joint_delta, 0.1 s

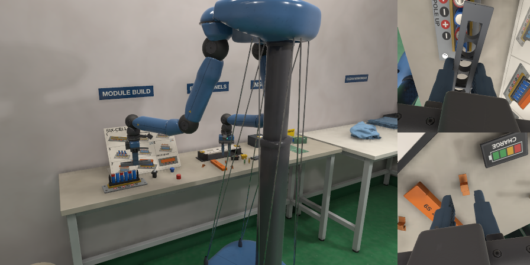R joints -3 -21 108 0 -86 55, 300 -205 63, 1 0 -100, -79 -61 -1, 29. L joints 17 16 79 0 -94 39, 514 344 120, 0 0 -100, 82 -57 0, 27. Torso joints 831. Base. Camera -651 1222 645, 62 -75 -25, -77 -63 -1

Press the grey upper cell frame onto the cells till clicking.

R500500500499500500500 L542551426498524534490 B500500500
